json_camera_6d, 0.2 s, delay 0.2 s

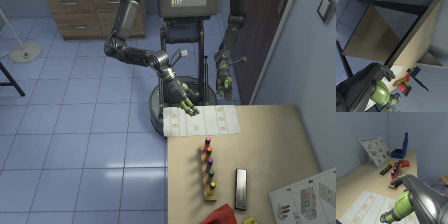R 104 -36 1034, 64 47 61, 4 77 -64, 84, tips 15 -3 125, 24 96 126, 6 96 125, -10 41 66, -21 39 59. L 274 -87 1175, -20 54 -82, -22 -84 -50, 41, tips 15 -17 124, 23 -73 125, 6 -73 125, -10 -40 66, -21 -39 59. Base. Camera 967, -3 -58 -81
{"right": {"position": [0.104, -0.036, 1.034], "rotation": [0.766, -0.437, -0.472, 0.043, 0.767, -0.641], "gripper": 0.084, "thumb": [0.015, -0.003, 0.125], "index": [0.024, 0.096, 0.126], "middle": [0.006, 0.096, 0.125], "ring": [-0.010, 0.041, 0.066], "little": [-0.021, 0.039, 0.059]}, "left": {"position": [0.274, -0.087, 1.175], "rotation": [0.955, -0.084, -0.286, -0.222, -0.839, -0.497], "gripper": 0.041, "thumb": [0.015, -0.017, 0.124], "index": [0.023, -0.073, 0.125], "middle": [0.006, -0.073, 0.125], "ring": [-0.010, -0.040, 0.066], "little": [-0.021, -0.039, 0.059]}, "base": [0.000, 0.000, 0.000]}

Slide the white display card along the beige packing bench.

{"right": {"position": [0.106, 0.001, 1.077], "rotation": [0.789, -0.415, -0.454, 0.045, 0.775, -0.630], "gripper": 0.084, "thumb": [0.015, -0.003, 0.125], "index": [0.024, 0.097, 0.126], "middle": [0.006, 0.096, 0.125], "ring": [-0.010, 0.041, 0.066], "little": [-0.021, 0.039, 0.059]}, "left": {"position": [0.279, -0.085, 1.219], "rotation": [0.980, -0.074, -0.183, -0.185, -0.665, -0.724], "gripper": 0.027, "thumb": [0.015, -0.029, 0.123], "index": [0.023, -0.067, 0.124], "middle": [0.006, -0.067, 0.124], "ring": [-0.009, -0.040, 0.064], "little": [-0.021, -0.039, 0.058]}, "base": [0.000, 0.000, 0.000]}
